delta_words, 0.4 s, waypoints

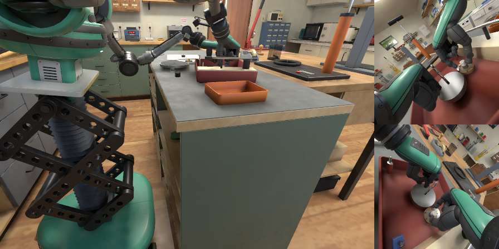R 161 151 827, 2 100 3, 70 -3 72, 14, tips 15 26 124, 15 67 126, 6 44 74, -10 40 66, -22 39 60. L 166 161 923, 40 91 -14, -86 42 28, 0, tips 21 -44 80, 18 -46 124, 6 -44 74, -10 -40 67, -22 -39 60. Base. Camera 1057, 1 47 88, 100 -1 0

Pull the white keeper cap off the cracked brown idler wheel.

R left 2 down 2 near 1 tipaway 0 open 1t500499500i499500500m500499500r500500500l500500500 L down 14 away 2 tipleft 1t500500500i501505498m500499500r500500500l500500500 B500500500
